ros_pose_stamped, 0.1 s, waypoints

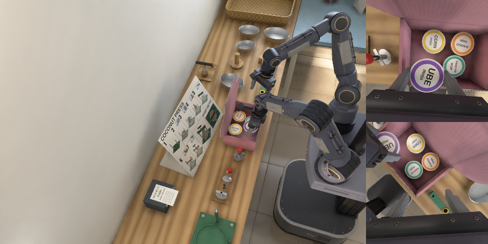R 475 -116 181, 16 15 -98, 82 -57 5, 80. L 471 53 112, 20 0 -98, -1 -100 0, 70. Base. Camera 355 976 1464, 27 -51 -81, -94 -34 -10
right_pose: {position: {x: 0.4748, y: -0.1158, z: 0.1814}, orientation: {x: -0.879, y: -0.464, z: -0.105, w: 0.027}}
right_gripper: {position: 0.0800}
left_pose: {position: {x: 0.4709, y: 0.0530, z: 0.1117}, orientation: {x: -0.995, y: 0.004, z: -0.102, w: 0.001}}
left_gripper: {position: 0.0702}
base: {forward: 0.0000, left: 0.0000, turn_left: 0.000}

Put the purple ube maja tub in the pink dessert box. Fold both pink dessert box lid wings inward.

right_pose: {position: {x: 0.4758, y: -0.1366, z: 0.1971}, orientation: {x: -0.830, y: -0.550, z: -0.085, w: 0.031}}
right_gripper: {position: 0.0810}
left_pose: {position: {x: 0.4706, y: 0.0540, z: 0.1121}, orientation: {x: -0.995, y: 0.000, z: -0.105, w: -0.001}}
left_gripper: {position: 0.0602}
base: {forward: -0.0006, left: -0.0001, turn_left: 0.000}
